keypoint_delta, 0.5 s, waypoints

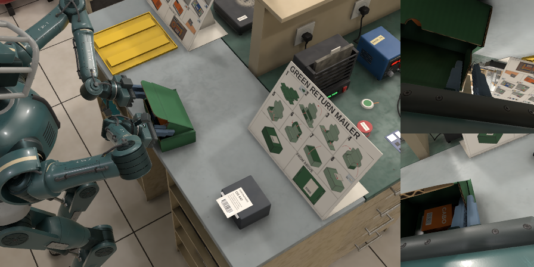R -119 1326 952, 82 49 31, 34 2 -94, 2. L -201 1312 1110, 81 48 33, -39 3 92, 20. Base. Camera 2278, -1 82 58, 100 1 0

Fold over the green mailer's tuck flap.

R500500500501499496498499504 L454491555538459470522461444 B500500500
